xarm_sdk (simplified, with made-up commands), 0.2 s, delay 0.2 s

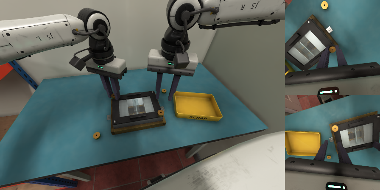R 376 -205 103, 1 0 -100, 55 84 0, 36. L 480 -27 71, 0 0 -100, 66 75 0, 24. Base. Camera 144 -29 406, 64 -24 -73, -36 -93 0
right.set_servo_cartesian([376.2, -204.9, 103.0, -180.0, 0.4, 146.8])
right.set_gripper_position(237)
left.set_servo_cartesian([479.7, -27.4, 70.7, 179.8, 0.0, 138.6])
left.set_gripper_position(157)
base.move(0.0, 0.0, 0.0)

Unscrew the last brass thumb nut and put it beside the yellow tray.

right.set_servo_cartesian([337.0, -177.3, 103.0, -180.1, 0.1, 106.5])
left.set_servo_cartesian([479.5, -27.3, 70.7, 179.9, 0.0, 138.6])
left.set_gripper_position(95)
